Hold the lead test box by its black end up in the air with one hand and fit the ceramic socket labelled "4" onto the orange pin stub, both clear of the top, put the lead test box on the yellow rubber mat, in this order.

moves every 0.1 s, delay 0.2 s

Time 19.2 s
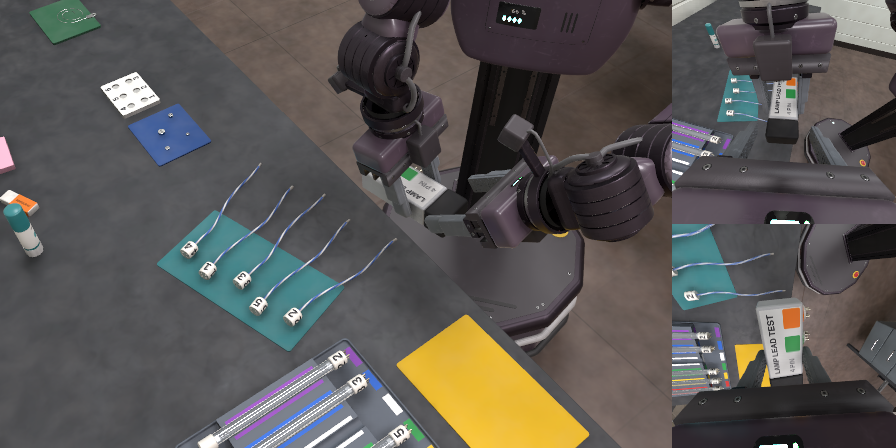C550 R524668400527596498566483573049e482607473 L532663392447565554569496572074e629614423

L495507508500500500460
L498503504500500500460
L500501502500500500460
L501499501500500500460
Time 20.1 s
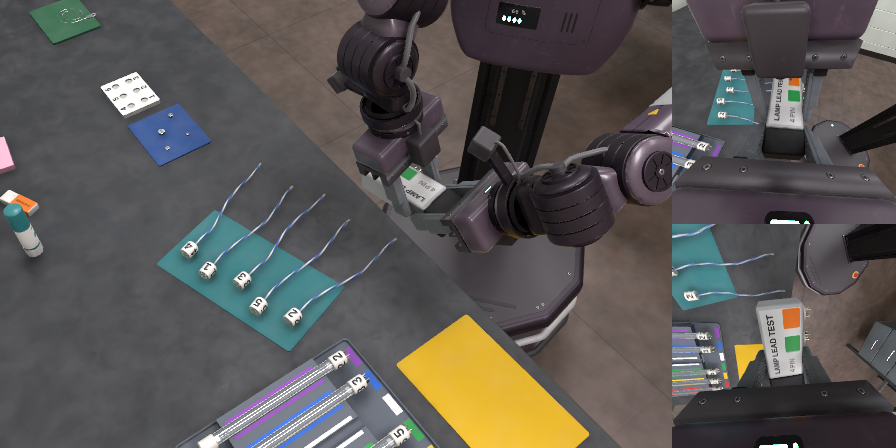C550 R524668400527596498566483573049e482607473 L528669397447565555568494573050e626615423

hold
hold
hold
R501500501500501500516
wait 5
R501499501 L501498501500500501500
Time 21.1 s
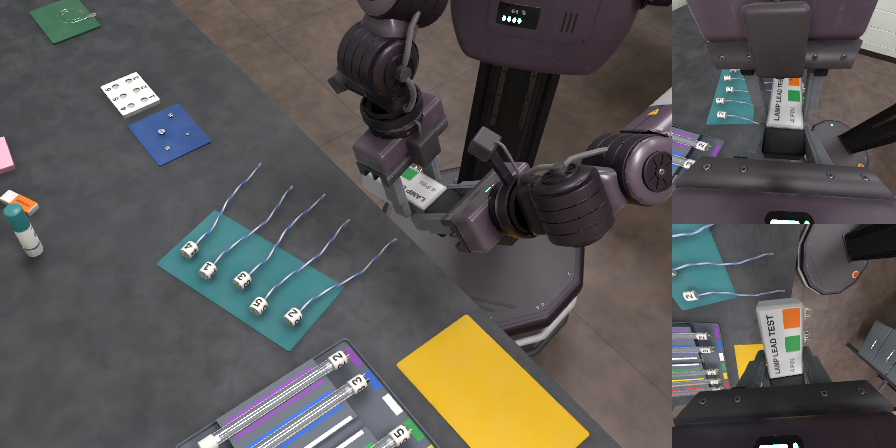C550 R524669400527596498566483573057e482607473 L528669397448565555568493573050e626615423

hold
L501499501
hold
R500497502
R499491502e507492500
R496483502500499500500e511483504
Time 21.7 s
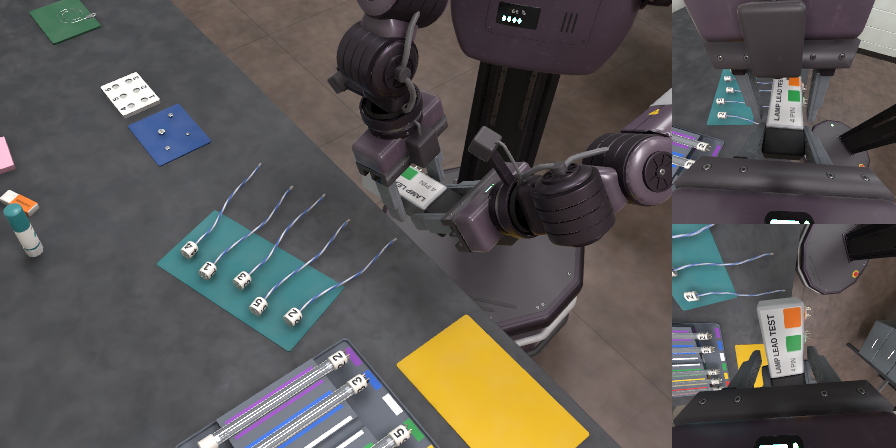C550 R524668400527596498567483572065e482607473 L528669397447565555568494573050e626615423

R491474504499498501500e515476508
R484474510499496503500e515473514
R475484520498491505500e508474523 L501499501
R468496524498486507471e503479525 L497498497500497501500
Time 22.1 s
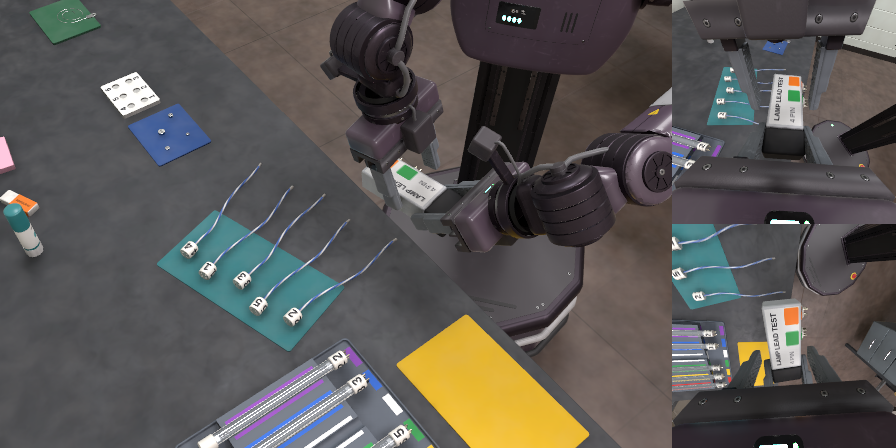C550 R521662401527596498566483574065e485600476 L528669397447565555568494573050e626615423

R463507522497482509500e500487519 L491498491499492501500
R463515515497479510500 L487499485499487501500
R463521508496477511500 L484499480499484502500
R463523503496476512500 L483498478499483502500
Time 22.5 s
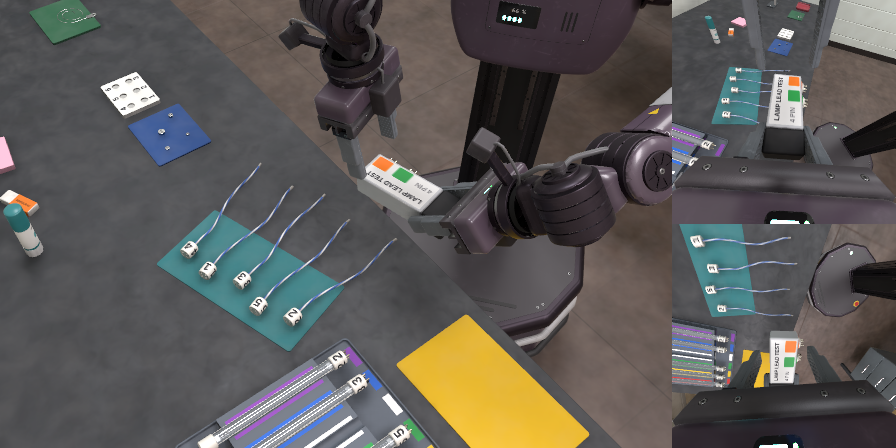C550 R506660410515599499547494588065e486591489 L525669394443565550562495578050e626616423

R464523503496476513500 L483497478499483502500
R464523503495476513500e488508503 L482497479499482503500
R464522502495475512500e480515503 L482497479499482503500
R464522502496475512500e478519504 L483498479499483502500
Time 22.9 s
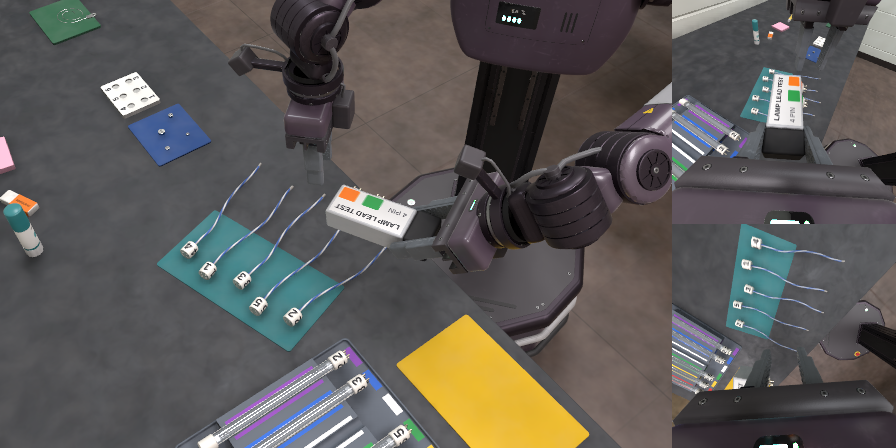C550 R489671412498600496512505599036e482592492 L517669384430564532540497592050e625616423

R465523501496476512500e476522506 L484498479499483502500
R466522501495476512500e473527509 L486498482499485502500
R466521501495476513500e474529512 L491497488499490502500
R465522501495476513500e475531514 L496497494499494501500
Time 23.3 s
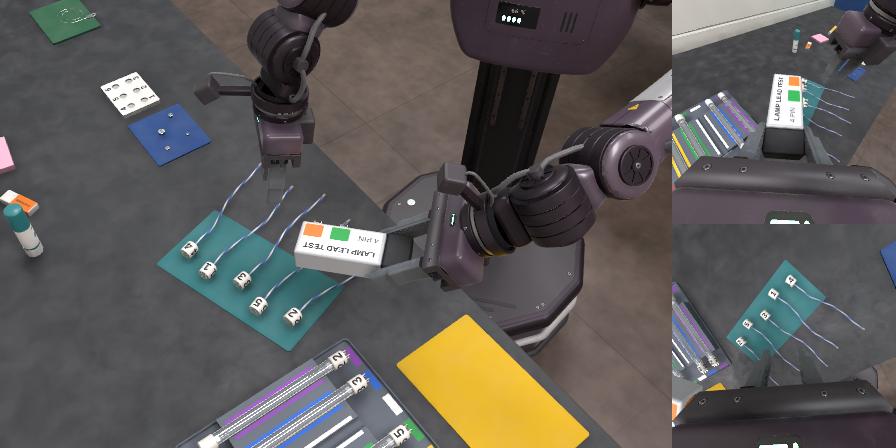C550 R474680412486598487478509597036e474599495 L509669375423562514517499598050e622617423

R466522501496476512500e475535517 L500498498
R467521501496476512500e476538521
R467521501495476512500e479540524 L501499501500500501500
R472517501496479511500e485534522
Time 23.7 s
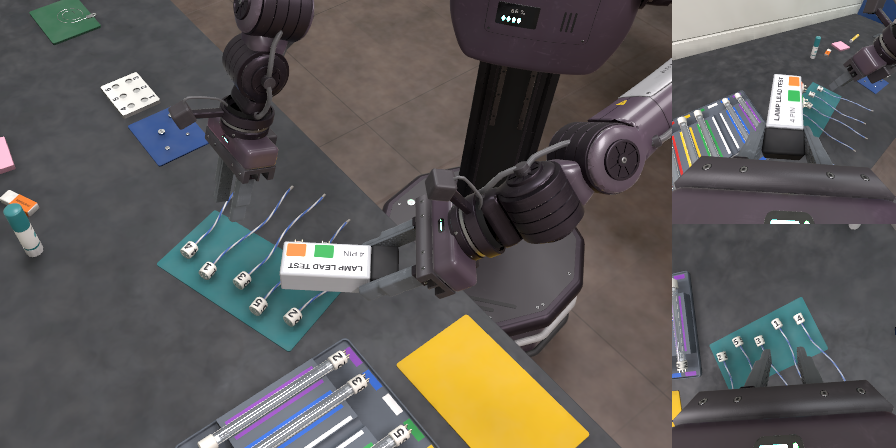C550 R457691413474592472438507578036e459618506 L506669371422562505507500600050e620617423

R481511501497486507500e491525515 L502498501
R490505500498492504500e496513506
R497502500e499504500
Re500501498
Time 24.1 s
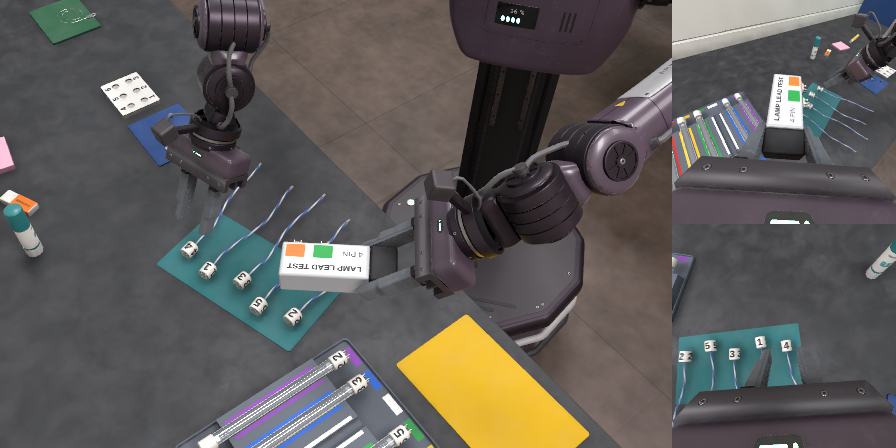C550 R445698413472587460419501559036e455629514 L506668371421561505507500600050e621617423

hold
hold
hold
hold
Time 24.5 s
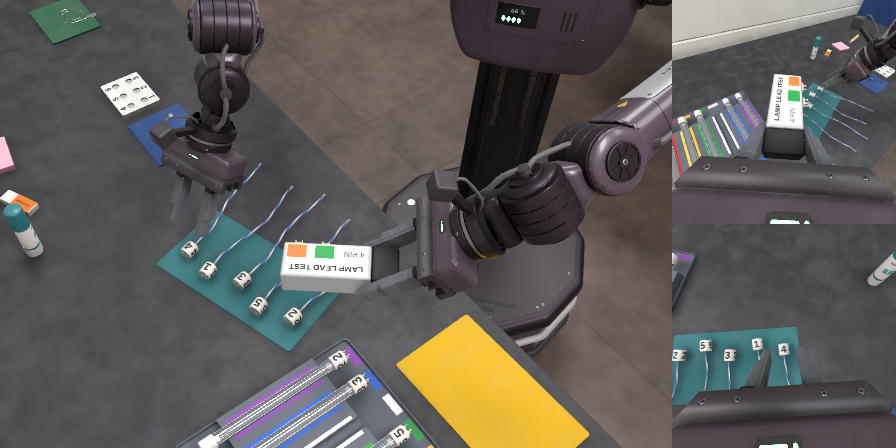C550 R445699413471587459418500558036e455630514 L506669371421561505507500600050e621617423

R502498501
hold
R501498501
R501498501
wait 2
R501502500500499501500
R500506499
R499512497500499500500e499508494
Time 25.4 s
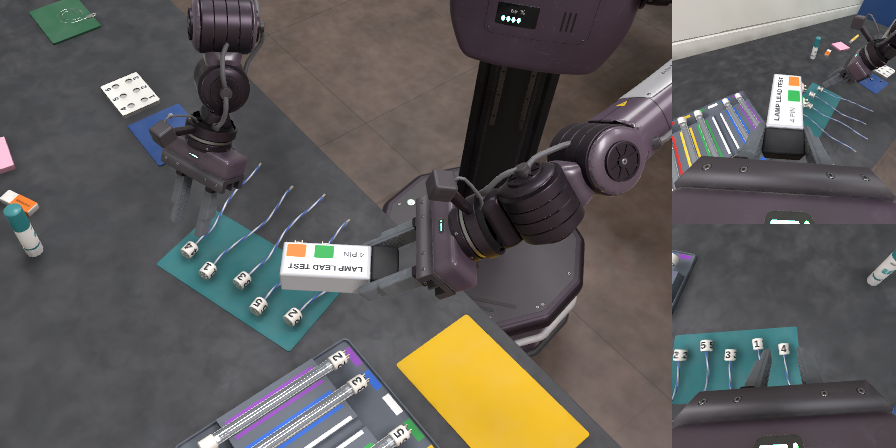C550 R445699413471587459418500558036e455630514 L506669371421561505507500600050e621617423

R499517496e498513494
R499519498500499500500e499510494
R500515499e500505494
R501509500
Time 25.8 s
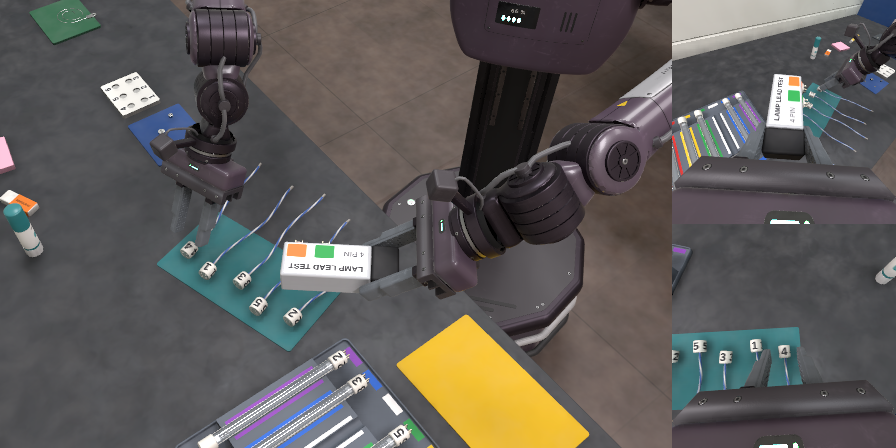C550 R444705411472587459417500556036e454634513 L506668371421561505507500600050e621617423

R501505501
hold
hold
R501499501500500500464
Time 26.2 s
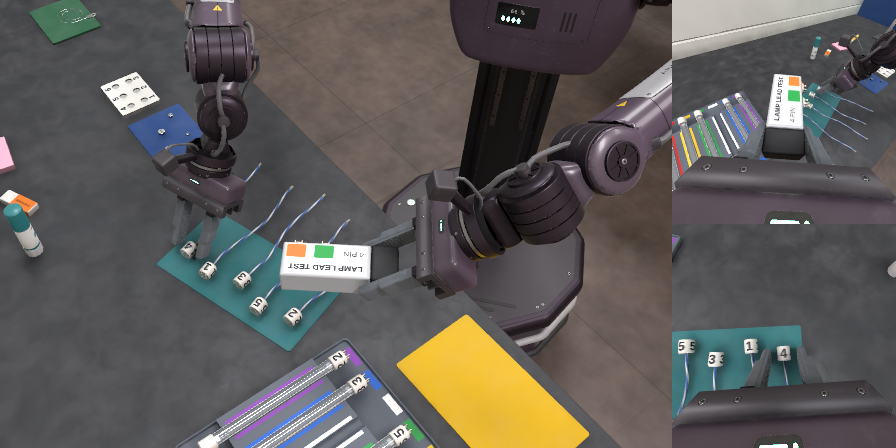C550 R444710411472587459417500556036e454635512 L506669371421561505507500600050e621617423

hold
hold
hold
hold
hold
